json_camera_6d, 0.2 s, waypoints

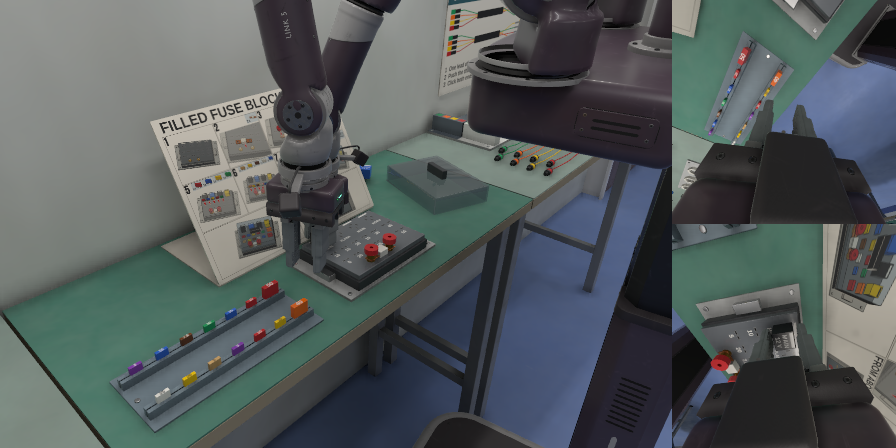R -29 20 976, 0 87 49, -73 -34 60, 36. L -43 49 762, -2 87 50, 94 18 -28, 30. Base. Camera 554, 1 -87 -49
{"right": {"position": [-0.029, 0.020, 0.976], "rotation": [-0.687, 0.356, -0.634, -0.727, -0.340, 0.597], "gripper": 0.036}, "left": {"position": [-0.043, 0.049, 0.762], "rotation": [0.330, -0.463, 0.822, 0.944, 0.177, -0.279], "gripper": 0.030}, "base": [0.000, 0.000, 0.000]}

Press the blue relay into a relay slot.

{"right": {"position": [-0.029, 0.012, 0.971], "rotation": [-0.686, 0.354, -0.636, -0.727, -0.339, 0.596], "gripper": 0.042}, "left": {"position": [-0.043, 0.049, 0.762], "rotation": [0.330, -0.463, 0.823, 0.944, 0.178, -0.279], "gripper": 0.030}, "base": [0.000, 0.000, 0.000]}
